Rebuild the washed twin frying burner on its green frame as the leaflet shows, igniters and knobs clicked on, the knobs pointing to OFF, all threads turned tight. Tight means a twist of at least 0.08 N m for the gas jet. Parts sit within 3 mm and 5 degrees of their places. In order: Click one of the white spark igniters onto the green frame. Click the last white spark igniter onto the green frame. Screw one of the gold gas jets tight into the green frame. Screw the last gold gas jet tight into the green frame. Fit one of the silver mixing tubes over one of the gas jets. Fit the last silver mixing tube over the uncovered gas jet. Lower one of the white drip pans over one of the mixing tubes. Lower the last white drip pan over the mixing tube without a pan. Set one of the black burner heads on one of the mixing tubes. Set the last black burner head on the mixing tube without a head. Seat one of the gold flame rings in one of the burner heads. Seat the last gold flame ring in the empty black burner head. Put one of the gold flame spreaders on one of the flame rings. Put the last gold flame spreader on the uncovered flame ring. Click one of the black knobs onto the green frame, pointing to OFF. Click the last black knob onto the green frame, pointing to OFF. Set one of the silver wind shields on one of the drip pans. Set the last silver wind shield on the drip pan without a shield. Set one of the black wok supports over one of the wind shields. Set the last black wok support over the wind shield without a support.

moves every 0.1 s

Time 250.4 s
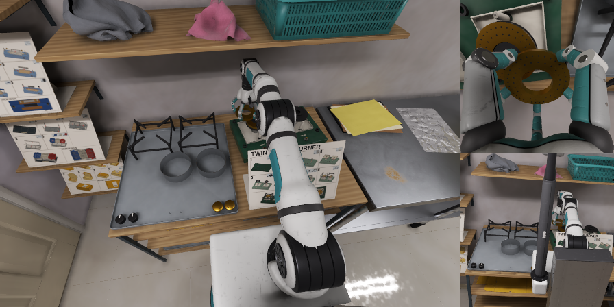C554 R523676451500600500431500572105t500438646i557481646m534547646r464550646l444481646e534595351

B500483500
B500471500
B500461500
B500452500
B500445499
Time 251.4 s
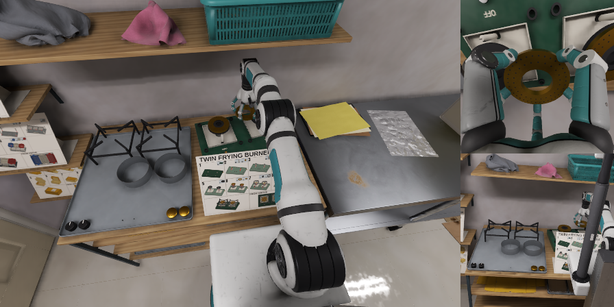C554 R523676451500600500431500572105t500438646i557481646m534547646r464550646l444482646e530595351

B500448500
B500457500
B500466500
B500477500
B500488500
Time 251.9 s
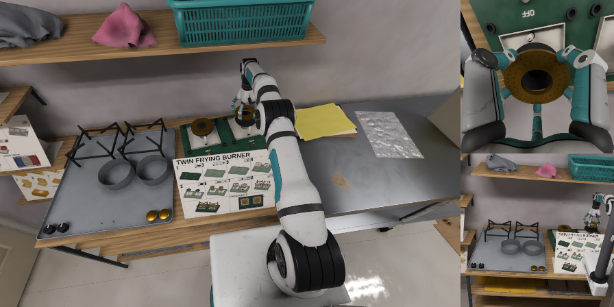C554 R522677451500600500431500572105t500438646i557481646m534547646r464550646l444482646e532595351

hold
hold
hold
hold
hold
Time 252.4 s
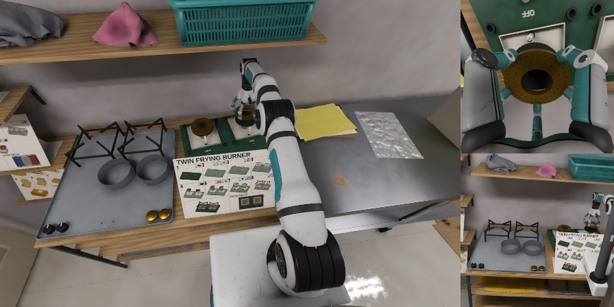C554 R523676451500600500431500573105t500438646i557481646m534547646r464550646l444482646e534595351

hold
hold
R501499498
R502504498
R503510499
R503511499
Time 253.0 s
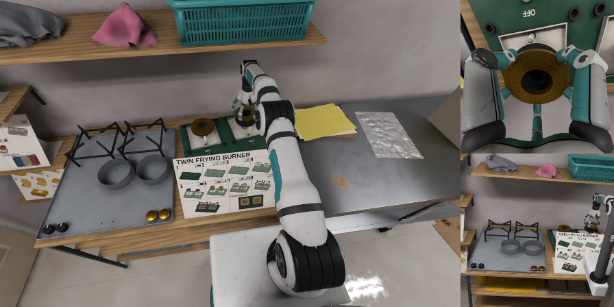C554 R524679452500600500431500573105t500438646i557481646m534547646r464550646l444482646e534596352

R502508499
R501502498
R501499498
hold
hold
